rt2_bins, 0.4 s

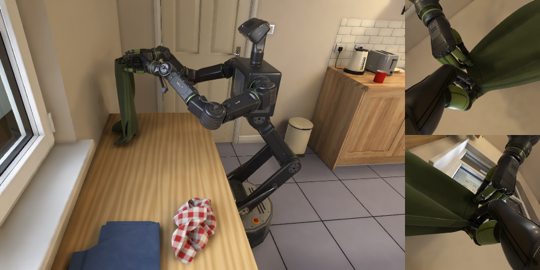R 680 -60 1217, 99 9 -8, -8 99 11, 0, tips 21 46 121, 23 63 126, 3 58 124, -13 54 121, -27 56 109. L 676 54 1220, 100 -1 -9, 0 99 -14, 0, tips 21 -48 120, 25 -62 127, 4 -56 124, -13 -51 122, -27 -53 110. Base. Camera 527 1269 1574, -16 -85 -51, -99 16 5

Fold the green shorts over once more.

0 99 129 107 128 127 128 255 129 129 127 128 127 128 127 127 129 128 128 128 128 128 128 99 128 107 128 126 128 255 128 128 128 128 128 128 128 128 128 128 128 128 128 128 128 128 128 128
